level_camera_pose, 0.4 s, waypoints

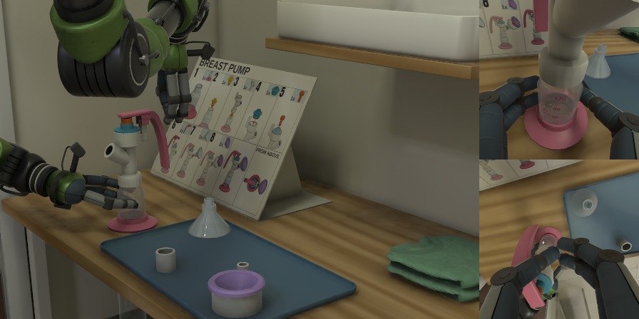R -133 318 1449, -1 100 1, 46 1 -89, 0, tips 0 -8 143, 12 7 145, -12 7 145. L -225 481 1452, 92 31 25, 26 1 -97, 44, tips 0 31 145, 12 -30 146, -12 -30 146. Base. Camera 1334, -1 27 96, 100 2 0
R467580612499600501546501411000t500500500i500500500m500500500 L444620613592531525526501403044t500500500i500500500m500500500 B500500500

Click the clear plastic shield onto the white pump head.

R481603603500600500530500405033t500483502i500518502m500517501 L444620613587531538539501408029t500466487i500530489m500531489
